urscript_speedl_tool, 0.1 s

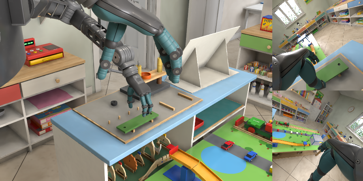R 3 197 470, 0 100 0, 100 0 7, 96, tips 15 -12 123, 21 106 124, 4 106 125, -13 107 122. L 12 601 1049, 0 100 0, -70 0 72, 68, tips 15 -5 124, 24 -89 126, 6 -88 125, -10 -41 66. Base. Camera 682, 0 44 90, 100 -1 0

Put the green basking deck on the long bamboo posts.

speedl(in_tool([0.000, 0.000, 0.000, 0.00, 0.00, 0.00]), a=5) # right
rq_move(0) # right
set_thumb([0.000, 0.000, 0.000]) # right
set_index([0.000, 0.000, 0.000]) # right
set_middle([0.000, 0.000, 0.000]) # right
set_ring([0.000, 0.000, 0.000]) # right
speedl(in_tool([-0.005, -0.006, 0.102, 0.00, 0.00, 0.00]), a=5) # left
rq_move(73) # left
set_thumb([0.000, -0.009, 0.000]) # left
set_index([0.000, 0.000, 0.000]) # left
set_middle([0.000, 0.000, 0.000]) # left
set_ring([0.000, 0.000, 0.000]) # left
set_base([0.000, 0.000, 0.00])
